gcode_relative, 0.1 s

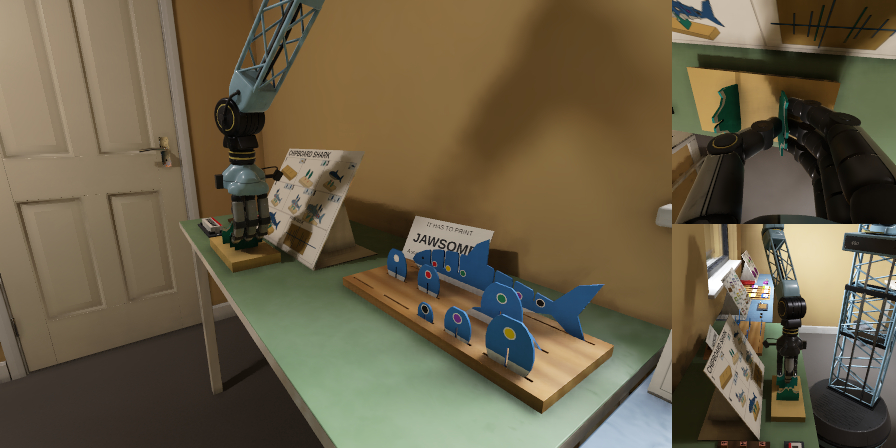R 662 -33 72, 10 9 -99, -73 -67 -13, 0, tips 0 -13 175, 30 9 177, 0 7 178, -30 6 178. Camera -100 -380 298, 96 15 -25, 15 -99 -2

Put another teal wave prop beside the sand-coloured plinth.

G91 G1 X0.7 Y1.1 Z0.0 A-0.9 B1.1 C0.0 S0.0
